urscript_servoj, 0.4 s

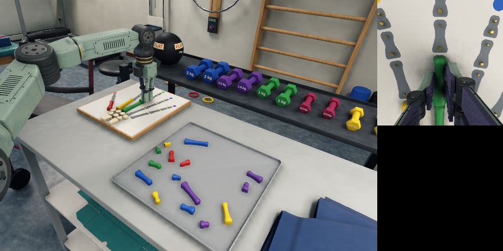R joints -46 102 94 58 77 93 -13, 854 189 42, 0 0 -100, 2 -100 0, 13. Torso joints 566. Base. Camera 212 -480 511, 68 47 -55, 59 -80 5
servoj([-0.8060, 1.7888, 1.6394, 1.0181, 1.3522, 1.6272, -0.2334])
rq_move(227)
set_torso([0.566])
set_base([0.000, 0.000, 0.0000])

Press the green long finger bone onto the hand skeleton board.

servoj([-0.8064, 1.7863, 1.6406, 1.0197, 1.3533, 1.6249, -0.2344])
rq_move(254)
set_base([0.000, 0.000, 0.0001])
